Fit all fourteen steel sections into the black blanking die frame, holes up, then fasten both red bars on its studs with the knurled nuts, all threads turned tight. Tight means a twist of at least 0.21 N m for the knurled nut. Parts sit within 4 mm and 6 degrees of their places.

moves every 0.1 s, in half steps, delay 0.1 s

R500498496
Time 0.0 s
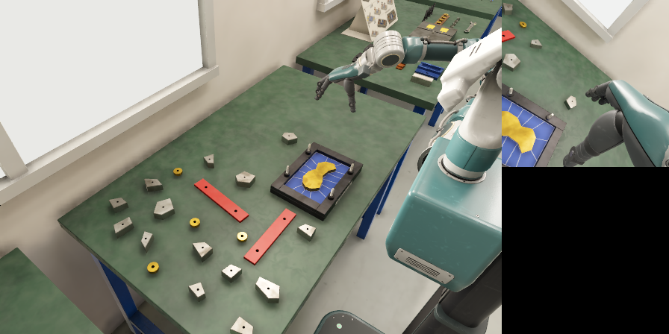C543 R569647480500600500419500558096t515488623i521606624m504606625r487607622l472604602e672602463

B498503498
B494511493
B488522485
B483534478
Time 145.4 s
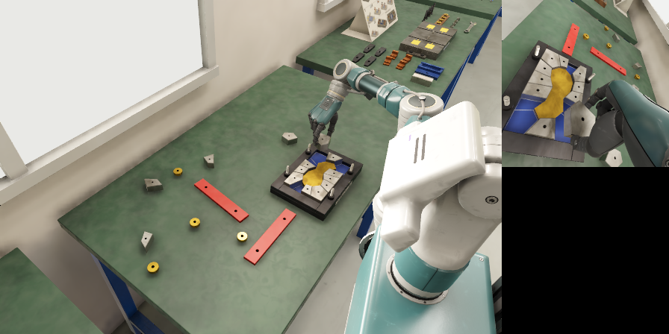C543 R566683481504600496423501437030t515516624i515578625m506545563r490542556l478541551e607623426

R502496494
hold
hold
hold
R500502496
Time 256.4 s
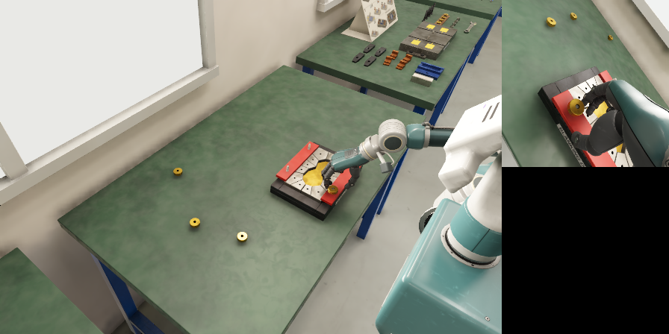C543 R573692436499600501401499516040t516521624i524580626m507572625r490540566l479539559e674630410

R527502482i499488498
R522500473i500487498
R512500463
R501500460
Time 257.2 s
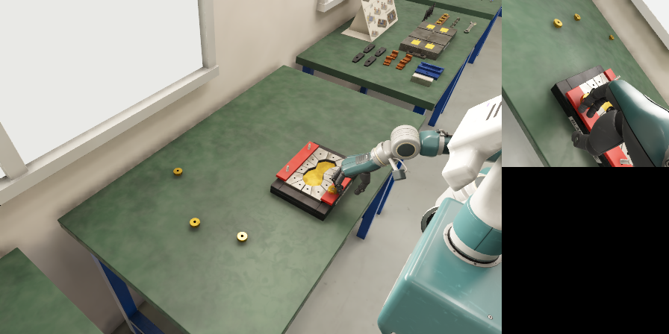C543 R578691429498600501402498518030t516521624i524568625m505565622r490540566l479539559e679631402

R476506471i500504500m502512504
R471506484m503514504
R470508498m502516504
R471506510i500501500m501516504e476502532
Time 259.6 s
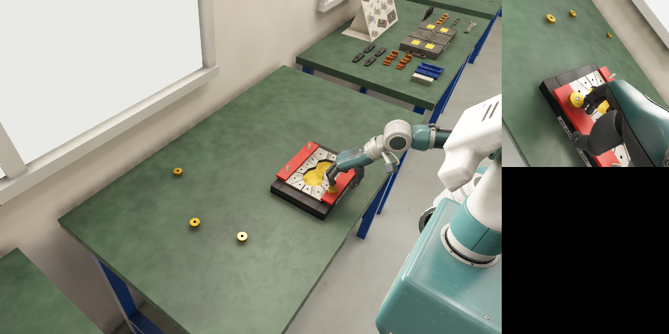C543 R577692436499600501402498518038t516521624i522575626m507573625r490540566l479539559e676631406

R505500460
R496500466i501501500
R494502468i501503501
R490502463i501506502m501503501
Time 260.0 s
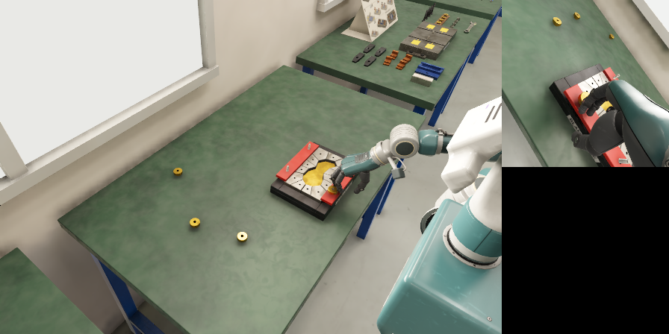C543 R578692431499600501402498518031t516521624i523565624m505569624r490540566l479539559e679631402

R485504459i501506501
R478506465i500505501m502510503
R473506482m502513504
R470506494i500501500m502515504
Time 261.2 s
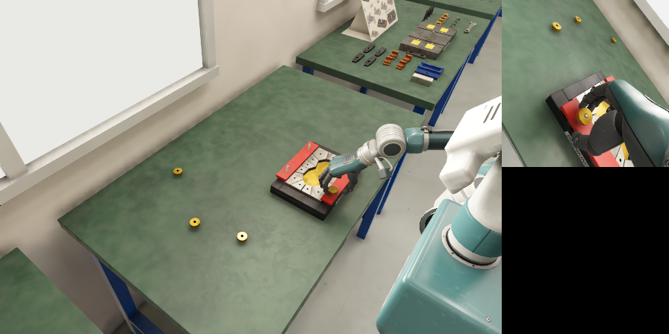C543 R570692431499600500401499516040t516521624i525575626m507576626r490540566l479539559e673630411

R518500525
R523500517i498494499m500499499
R528500504i498491499m500501500
R530500494i499489499
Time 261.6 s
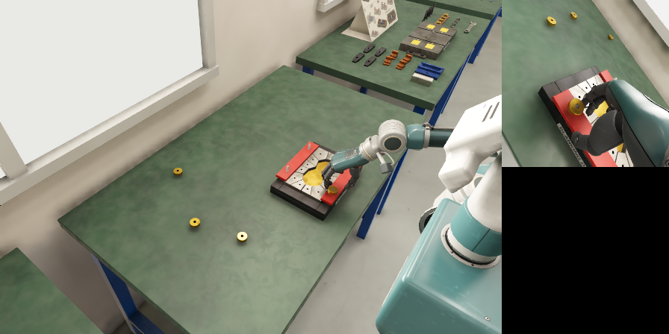C543 R573692436499600501401499516040t516521624i524580626m507572625r490540566l479539559e674630410

R527500482i500488498
R522502471i500488498
R512500461i501491499
R501500460
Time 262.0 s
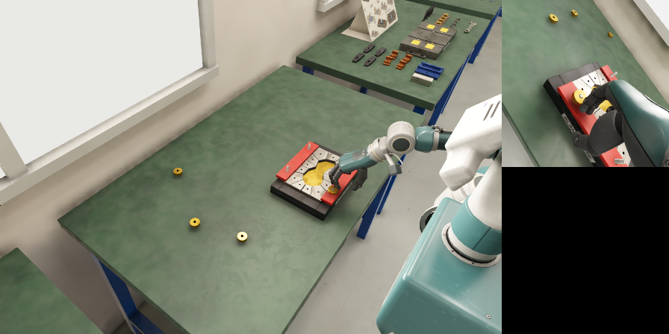C543 R578693434499600501402499517034t516521624i522566624m507573625r490540566l479539559e678631404

R494500466i502502501e507508490
R492502466i501504501
R488504463i501506501m501504501
R484504461m502508502
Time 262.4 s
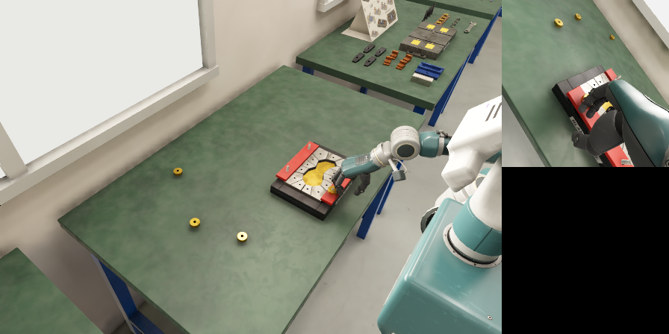C543 R578692429499600501402498518031t516521624i524568625m505565623r490540566l479539559e679632401

R478504467i500503500m502512503
R473506478i500502500m502514504
R465506486m502514504
R462504496m501509502
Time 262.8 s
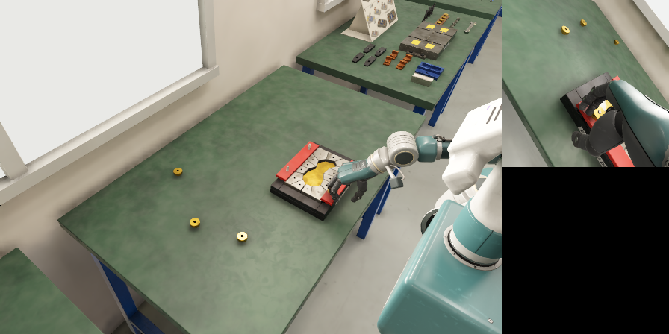C543 R574692423499600501401499517038t516521624i524573625m507575626r490540566l479539559e678631404

R465500510m499499499
R472500526m499494499
R484498537
R497498540
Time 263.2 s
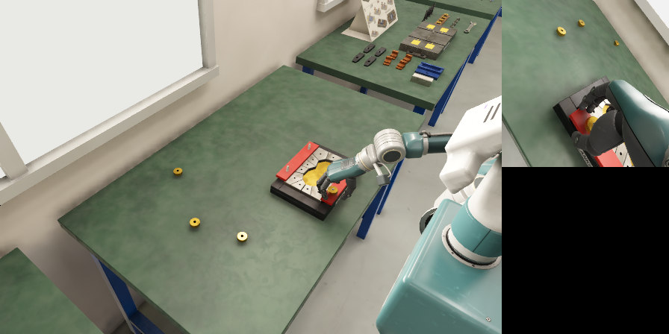C543 R567693427499600500401499516038t516521624i524573625m507575626r490540566l479539559e672629412

R502498526
R501496508
hold
R500498496
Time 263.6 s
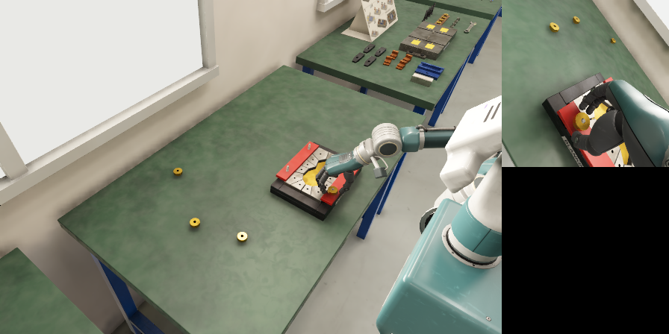C543 R567692431499600500401499516037t516521624i524573625m507573626r490540566l479539559e670629414

hold
hold
R500500498500484500500
R500500498500466500500
R500500498500444500500e485500515
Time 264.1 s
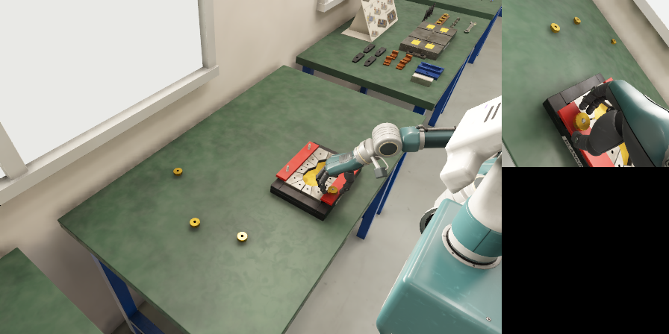C543 R567692431499600500401499513037t516521624i524573625m507573626r490540566l479539559e670629414

R500500498500428500500
R498500500500416500500
R498500498500402500500
R498498498500390500500
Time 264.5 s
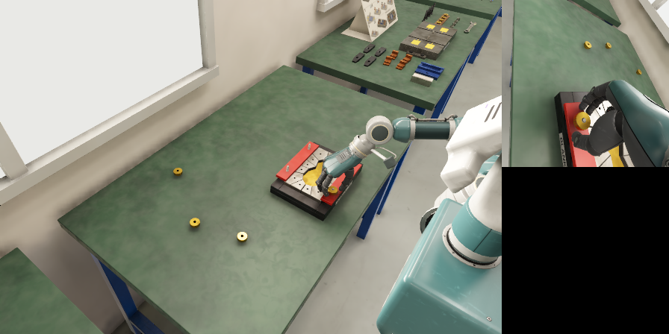C543 R568693432500600500406500466037t516521624i524573625m507573626r490540566l479539559e665628419

R498498498500384500500
R498498498500384500500e403476558
R500498496500386500500
R500498498502386498500e402474542
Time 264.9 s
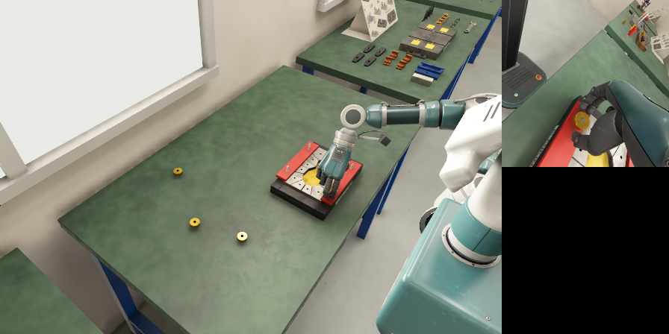C543 R567693432499600500459500409037t516521624i524573625m507573626r490540566l479539559e648623432

R502500498502384498500
R500498498502384498500
R500500496502384498500e417486521
R500500498502384498500
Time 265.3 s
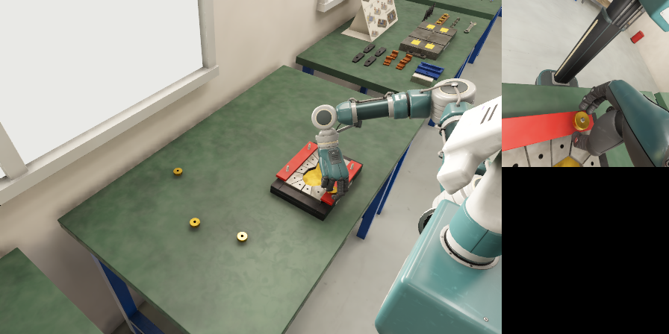C543 R567692432498600500538500408037t516521624i524573625m507573626r490540566l479539559e629619439

R502500498502386498500e442486510
R502500498502396498500t499503500i500496500m500495499
R504498498502424500500i500495500m500494499
R504500496502454500500t500503501i500495500m500495500
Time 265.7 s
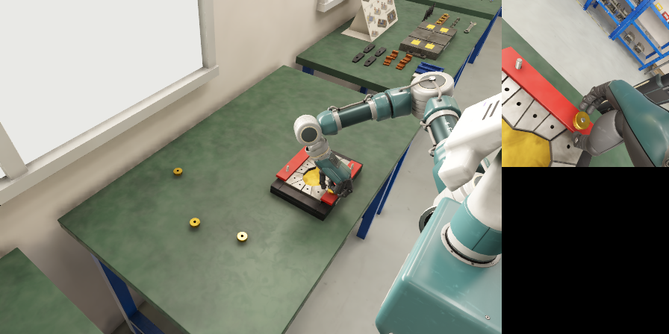C543 R567693432499600499593501463035t515521624i524572625m507572625r490540566l479539559e617617441

R504500498502480500500t500503500i500495500m500496500
Rt500504500i500495500m500496500
Rt500505500i500495500m500495500
Rt500499500i500495500m499500500
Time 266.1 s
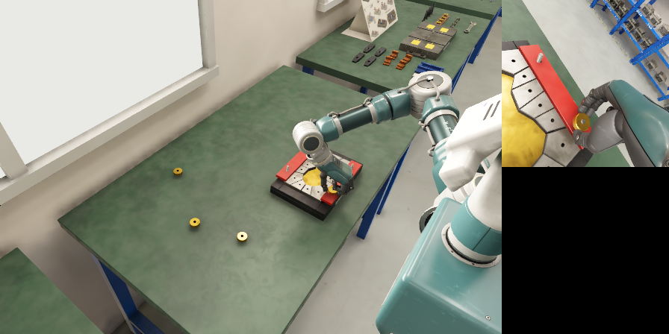C543 R568693432499600500599501483026t515525624i524565625m507566625r490540566l479539559e616616441

R500498496500506500500t501506499i499497499m499497499r500500499
R498498496500520500500t501514496i499495498m500494497r500500497l500500498e502498500
R498500496500544500500t502518495i498493497m500492497
R500498496500574500500t502516496r500500497l501500497
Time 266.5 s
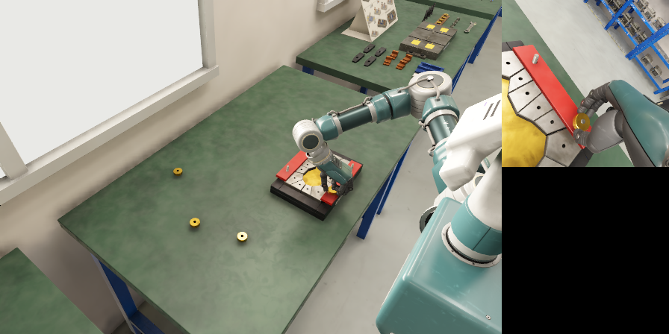C543 R568693432499600500596501474023t514527624i524564625m506565625r490540564l479539558e617616441

R500498494500598500500t502516496i498491497m499491497r500500497e538506494
R500498494500608500500t503516496l501501498
R500498494500608502500t504518495i499491497m500491496r500500497l500500498
R500498494500608502500i498490497l500500498e575514483
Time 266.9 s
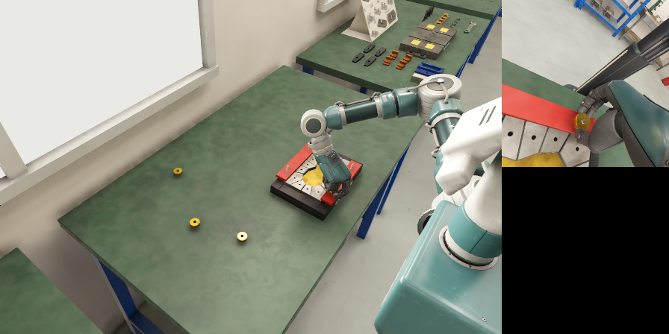C543 R568693432500600500558501418021t512527624i524563625m506564625r490540561l479540555e623618440

R498498494500608502500t507518495m500490496r500501497l500500498
R496498494500610502500t510519495i498492498r500501497l500501498
R496498496500610502500
R502498498500610500500t513519495i498490497m499494498r500501498l500501499
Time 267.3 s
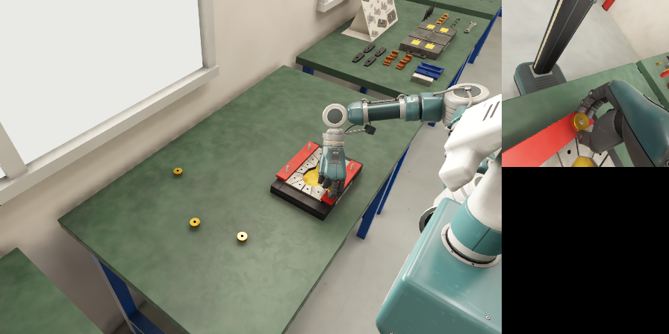C543 R567693431499600501484500401019t508528623i525563625m507561624r490541558l478540552e639621436

R506500498500608500500
R508500496500608502500t516517495i497488496m500498500r500501499l500501499
R509500491500606502500e584524435
R507500492500602500500t518515496m500499500r499502499e568526440
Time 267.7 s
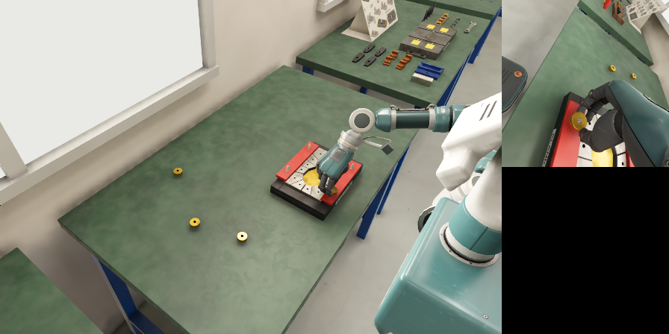C543 R566693432499600500420499440014t506532622i525563625m506559623r490542556l478541551e657625426

R505500492500596500500
R505498486500588500500t511513497i498488497m500494498
R507500482500582498500t511512497
R505498482500568498500t511507499i499491498m500499500r500499501l500500501
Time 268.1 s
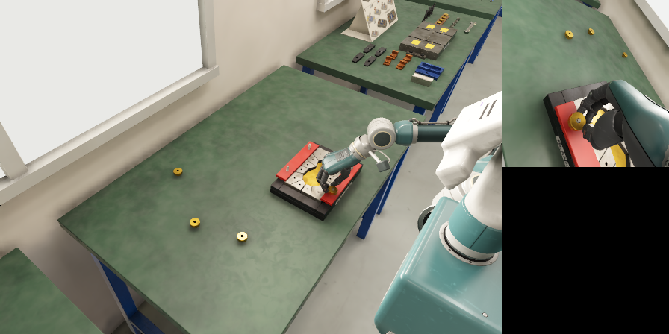C543 R566693433499600500400499503003t503540620i524562625m506555623r489543556l478542551e668629416

R503498484500554500500t512494502i499500499m500507501r500500503l501499504e507506490
R503498486502534500500t511482505i500509500m500515502r501497507l501498506e504508494
Rt511479505i500511500m500516502r500498505l501498506e504506496
Rt514481504i500510500m500510501r500499503
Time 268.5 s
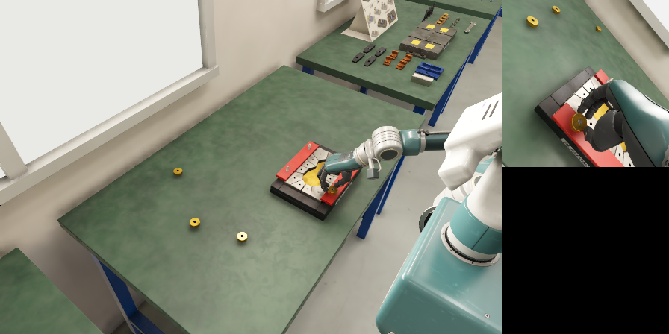C543 R567692432498600500407498536020t503531622i524566625m506566625r490541561l478540556e671630413

Rt513489501i500505500r500500502l500499502
Rt505497500i500501500r500500502l500500502
Rt500502500r500500502
Rr500500502
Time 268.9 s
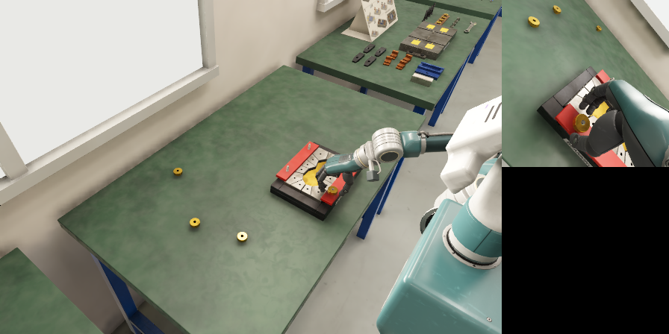C543 R567692431499600500406499535040t517518624i524573625m506573625r490541564l478539559e671630413

R502502498
hold
hold
R500500498500498500500
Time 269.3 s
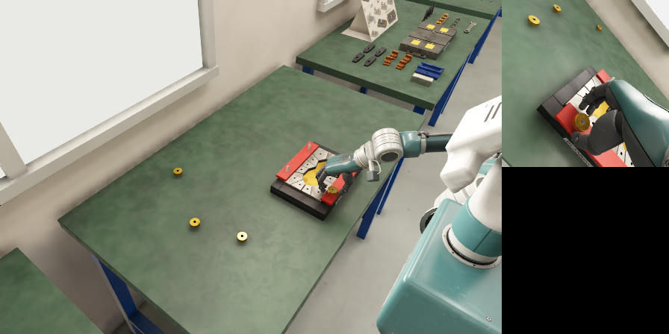C543 R567693432499600500406499535037t515520624i524573625m506573625r490540566l478539560e671630413

R502500498500484500500
R504500498500468500500
R504500498500446500500
R500498498500432500500
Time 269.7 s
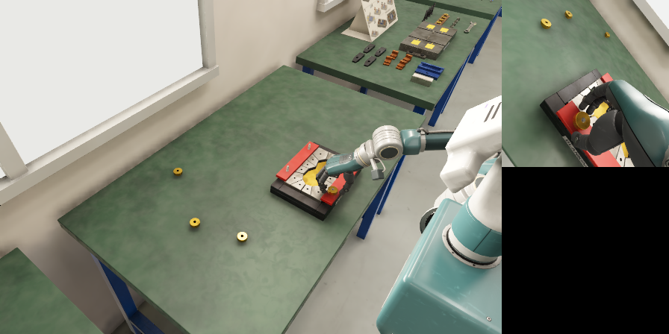C543 R568693432499600500402499520037t515520624i524573625m506573625r490540566l478539560e671629413

R498498498500420500500
R498498498500412500500
R498498498500404500500
R498498498500394500500
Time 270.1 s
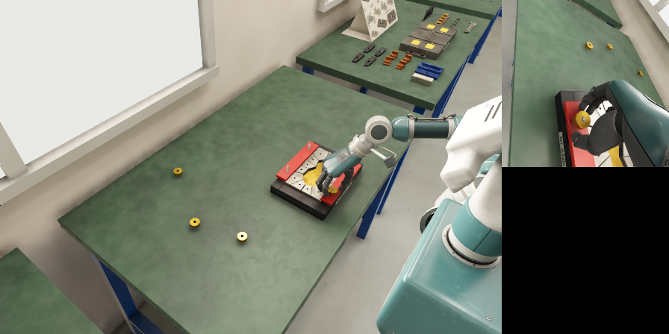C543 R568693432499600500407499463037t515520624i524573625m506573625r490540566l478539560e666627418

R498498496500388500500
R498500496500384500500
R500500496500388500500
R500498498500412500500
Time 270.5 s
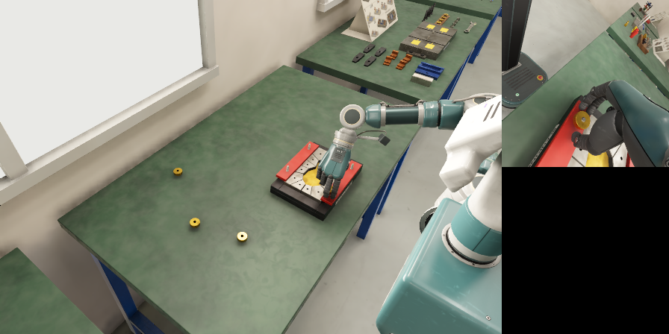C543 R567693432498600500461499408037t515520624i524573625m506573625r490540566l478539560e650624430

R502500498502436498500e443490524
R502500498502428498500
R502500496502406498500
R498500496502392498500e421488523
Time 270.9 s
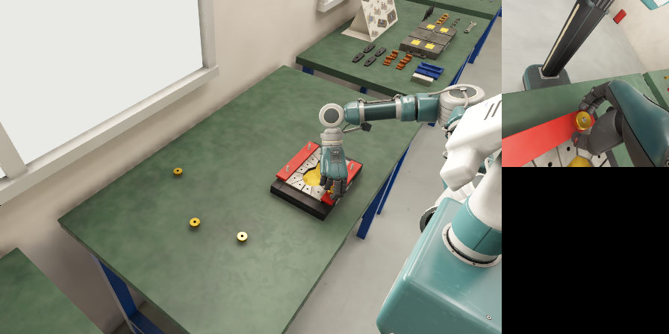C543 R568693432498600500516500401037t515520624i524573625m506573625r490540566l478539560e637622437

R498498498502390500500e423482519
R500498498502390500500e435476512
R502498496502394498500t500502500i500497500m500498500
R502498496502416498500t500505500i500495500m500495500
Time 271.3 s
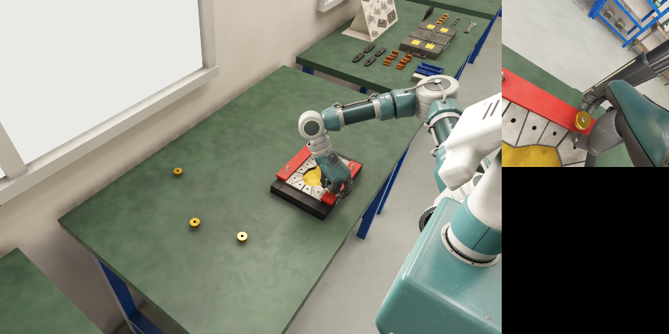C543 R567693432498600500581501442037t515521624i524573625m506573625r490540566l478539560e622619441

R502498496502446500500
R504500498502474500500t499504500i500495500m500495500
Rt499504500i500495500m500495500
Rt500499500i500495500m500495500
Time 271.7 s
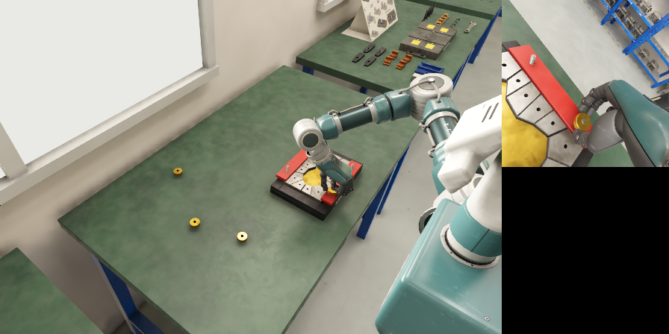C543 R568693432499600500596501473026t515525624i524566625m506567625r490540566l478539560e618618441

R500500496500500500500i500495500m500501500
Rt500505499i499498499m500498499
R500500496500502500500t501514497i499496499m500495498r500500498l501500498
R500500496500516500500t501516496i499495498m500493498r500500497
R500498496500536500500r500500497l501500497
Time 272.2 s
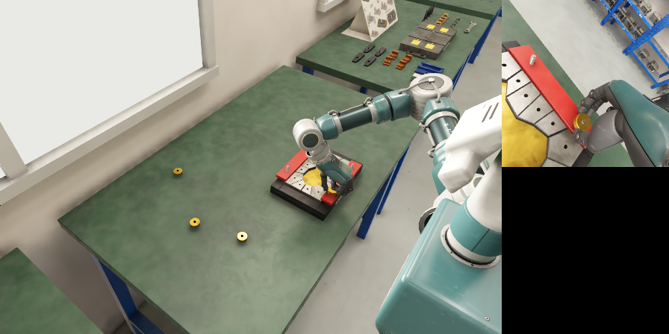C543 R568693432499600500596501471023t515526624i524564625m506565625r490540564l479539559e618618441

R500498496500566500500i498494498r500500497e522506497
R500498496500592500500t502515496i498493498m499491497r500500497l501500498
R500498496500606500500t504517496i498492498m499490496r500500497l500500498e554506491
R500498494500610502500t507518495i498491497m499489496r500500497l500500498
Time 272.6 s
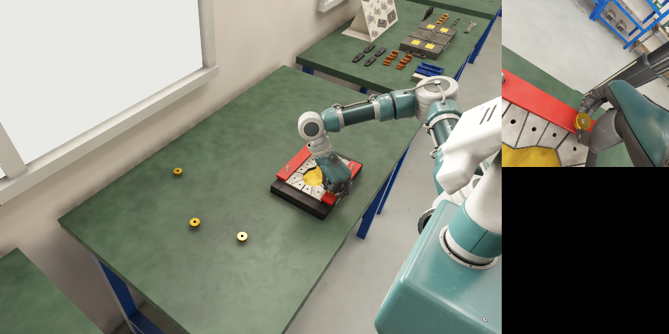C543 R568693432499600500569501428021t510528623i524563625m506566626r490540561l479539556e622619441

R498498494500610502500t511518495l500500498
R502500498500608500500t513518495i498490497m500492497r500501498l500501498
R504500500500608500500t515518495r500501498l500501498
R506500500500610502500i498489496m500497498l500501498
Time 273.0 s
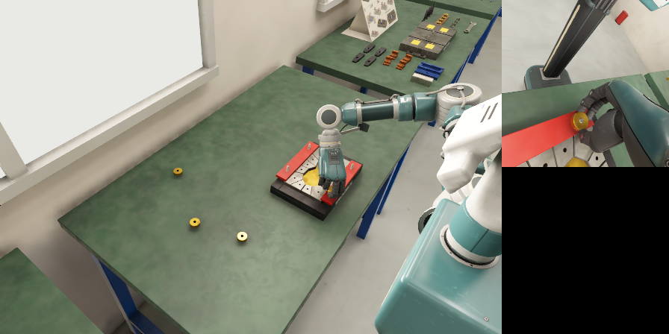C543 R567693431500600500499500400018t507530623i525564625m506561624r490541558l479540553e635622437

R504500500500610502500
R508500497500610500500t517516496i497488496m500497499r499501499l500501499
R508500496500610500500
R509500491500604500500t510512497i498489498m500496500e580516437
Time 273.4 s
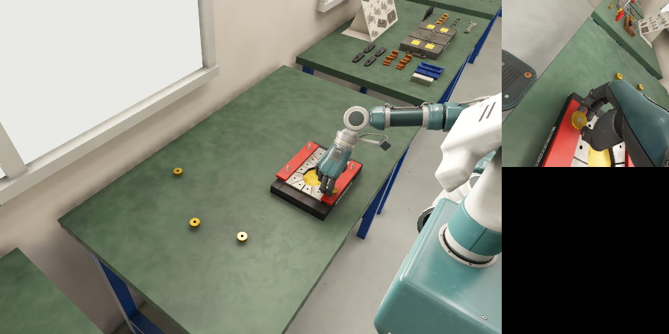C543 R566693432499600500429500430010t506536622i524564625m506558622r490542556l478541551e654625428

R511498489500582500500t510504499i499494498m500501500r500500502l500500501e559516448
R509496487500554500500t508491502i500503500m500510502r500499506l501498503
R505498488500526500500t510483504i500508500m500515502l501498507
Rt512483504i500508500m500513502
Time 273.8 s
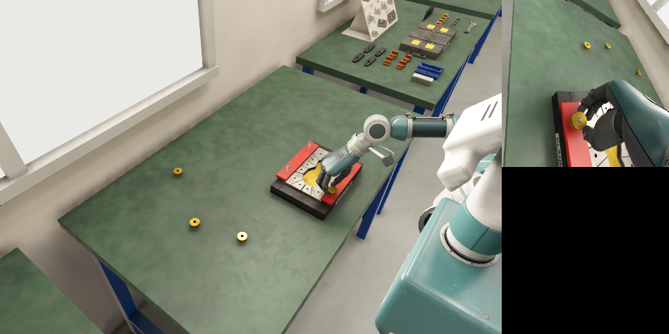C543 R567692433499600500403499474016t504533621i524566625m506563624r490541560l478540554e666628419

Rt511488502i500506500m500507501r500500502
Rt504495500r500500502l500500502
Rt501500500r500500502
Rt499502500r500500502
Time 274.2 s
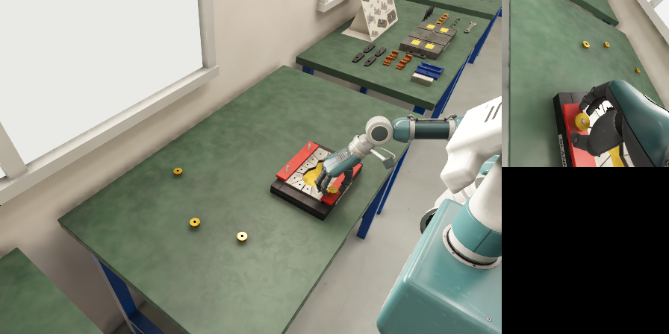C543 R567693432499600500403499475039t516519624i524573625m506573625r490541564l478539559e666628418

Ri500499500r500500502
R500498496t499501500
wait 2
R502500498502484500500
R504500498502466500500
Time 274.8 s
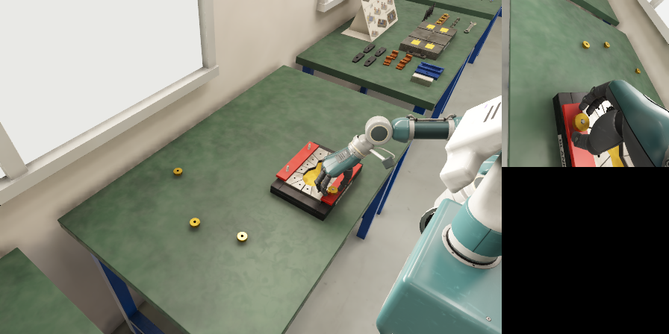C543 R567693432499600500403499475037t515521624i524572625m506573625r490541566l478539559e666628418

R502500500500444500500
R500498500500428500500
R498498498500420500500
R498498496500420500500t500503500i500497500m500497500
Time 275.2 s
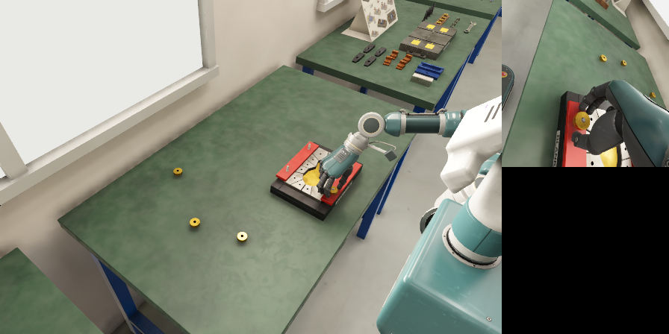C543 R567693432499600500418499442037t515521624i524572625m506573625r490541566l478539559e660626423

R498498496500434500500t500505500i500495500m500495500
R498500494502452500500t500505500i500495500m500495500
R500500494502476498500t500505500i500495500m500495500
R500498496500492498500t499500500i500495500m500495500
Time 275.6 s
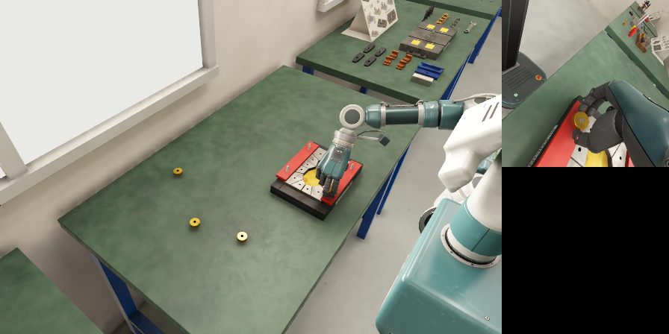C543 R567693432498600500453500411028t515525625i524568625m506569625r490541566l478539559e650624431

Ri500495500m500495500
Ri500499500m500495500
R500500498500502500500m500495500
R500500498500516500500t500507499i499496499m500498499
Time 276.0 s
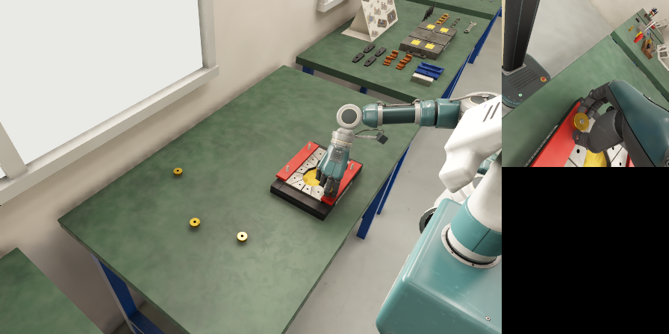C543 R567693431499600500457500410025t515524625i524565626m506563626r490541566l478539559e648624431

R502500498500534500500t501517496i499490498m500494497r500500498l501500498
R502500498502556502500t502523493i498488496m500492495r500500497
R500498498502572502500t503521494m500491496r500500497l501500497
R500498498500580500500t506523493i497487496m499489495r500500497
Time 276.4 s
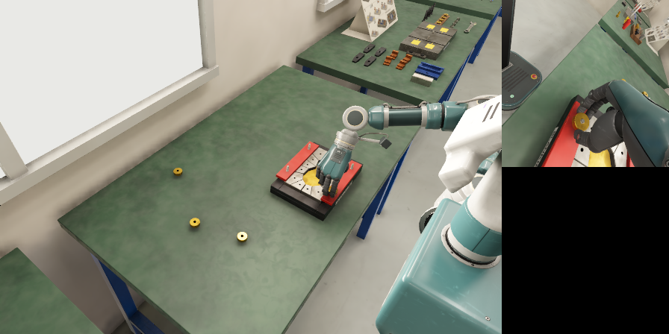C543 R567693431499600500438500422021t512526624i525563626m506562625r490541564l479539558e654625428

R498498500500578500500t509525492i497486496m499486494r500500497l501500498e553512455
R500498498500564502500t512527491i497485495m499486494r500500497l500500498
R500498496500548502500t514528490i497484494r500500497l500500498
R500498498500528500500t516528490l500500498
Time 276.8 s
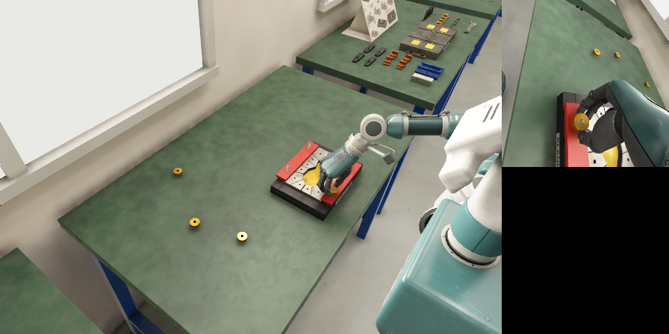C543 R567693432499600500407499463018t506528623i524562626m507561625r490540561l479539555e664627420

Rt518527490r500501497l500501498
hold
Rt517527491i497483494m500492497l500501498
Rt513520494i497487495m500494497
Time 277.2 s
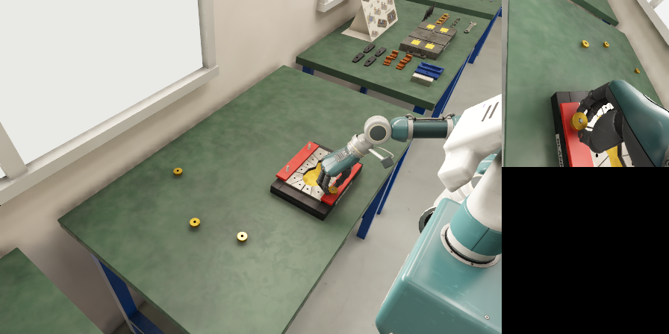C543 R566693433498600500403499475015t508530623i525562626m506557623r490541557l478540552e666627419

Rt504507499i499496499m500498499l500500501
Rt500499500i499500500m499500500r500500501
R503498490i500501500m500501500
Rt501499500i500502500m500501500
Rt502498500i500502500m500502500
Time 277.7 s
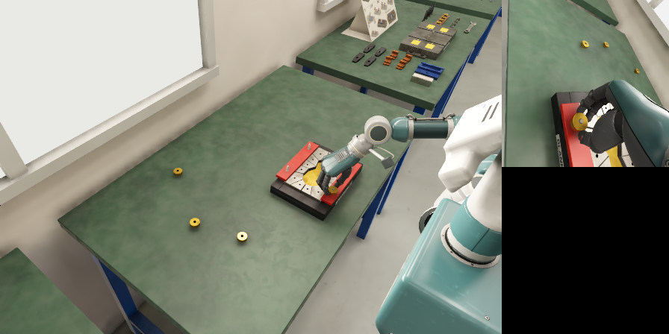C543 R566693432498600500403499475019t506527623i525564626m506559624r490541558l478541553e666627418

Rt503495500i500506500m500507500r500499501l500499501
Rt506491501i499508500m500514500r500500503l500500502
Rt508492501m501514500r500500504l500500502
Rt505498501m501507501r500500503
